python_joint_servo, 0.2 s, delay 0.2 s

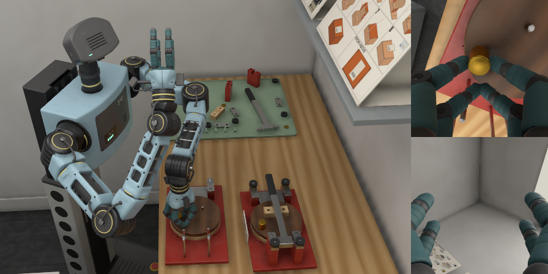R joints 65 27 -25 111 -1 29 120, 350 -70 679, -25 60 76, 29 -70 66, 99, tips 19 -58 131, 19 58 131, -19 58 131, -19 -58 131. L joints 88 -8 -96 75 88 -81 -44, 411 -139 82, 3 -4 -100, 60 80 -2, 17, tips 19 16 130, 19 -17 131, -19 -3 130, -19 6 131. Torso joints 728. Base. Camera 876 -1110 1282, -28 73 -63, 93 36 0
right.servo_j([1.141, 0.479, -0.443, 1.943, -0.019, 0.499, 2.097])
right.gripper.move(0.099)
right.move_thumb(0.019, -0.058, 0.131)
right.move_index(0.019, 0.058, 0.131)
right.move_middle(-0.019, 0.058, 0.131)
right.move_ring(-0.019, -0.058, 0.131)
left.servo_j([1.541, -0.144, -1.678, 1.303, 1.543, -1.415, -0.765])
left.gripper.move(0.017)
left.move_thumb(0.019, 0.016, 0.130)
left.move_index(0.019, -0.017, 0.131)
left.move_middle(-0.019, -0.003, 0.130)
left.move_ring(-0.019, 0.006, 0.131)
torso.move(0.728)
base.move(0.000, 0.000, 0.000)

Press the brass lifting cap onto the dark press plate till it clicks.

right.servo_j([1.140, 0.479, -0.443, 1.938, -0.019, 0.503, 2.097])
right.gripper.move(0.100)
right.move_middle(-0.019, 0.057, 0.131)
left.servo_j([1.514, -0.153, -1.696, 1.281, 1.527, -1.395, -0.775])
left.gripper.move(0.002)
left.move_thumb(0.019, -0.003, 0.121)
left.move_index(0.019, 0.017, 0.111)
left.move_middle(-0.019, 0.028, 0.108)
left.move_ring(-0.019, -0.025, 0.109)
